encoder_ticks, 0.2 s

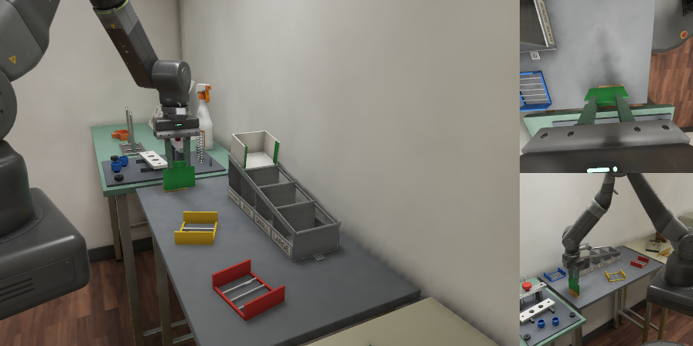R joints -32 51 91 0 38 -42, 507 201 79, 0 0 -100, -96 28 0, 34. Torso joints 463. Base. Camera 44 -622 381, 64 69 -34, 74 -67 1
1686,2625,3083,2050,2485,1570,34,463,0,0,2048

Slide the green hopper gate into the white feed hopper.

1687,2621,3084,2050,2489,1569,0,463,0,0,2048
